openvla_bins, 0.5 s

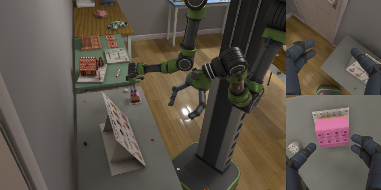R -76 -24 1757, -1 82 57, 18 56 -81, 70, tips 0 -44 145, 12 43 146, -12 43 146. L 137 47 843, -52 86 2, -73 -46 51, 71, tips 0 44 145, 12 -44 146, -12 -44 146. Base. Camera 1843, 0 -81 -59

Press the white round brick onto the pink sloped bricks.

114 90 148 127 109 116 78 128 141 115 128 113 115 128 113 115 128 128 128 128 128 128 143 128 128 128 128 128 128 128 128 128 128 128 128
